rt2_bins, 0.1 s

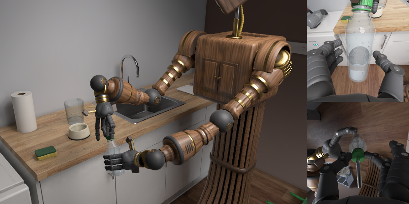R 688 -181 1122, 14 45 -88, -13 -88 -46, 25, tips 0 -22 144, 23 78 145, 0 21 145, -23 78 145. L 697 -130 1031, 11 -92 -39, -98 -4 -18, 73, tips 0 46 145, 23 -45 147, 0 -45 147, -23 -45 147. Camera 1289 690 1697, -66 -66 -37, -71 70 2

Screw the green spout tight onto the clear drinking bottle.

0 128 128 128 128 128 128 235 128 128 128 128 128 128 128 128 128 128 128 128 128 128 128 128 128 128 105 128 128 128 128 128 128 128 128 128 128 128 128
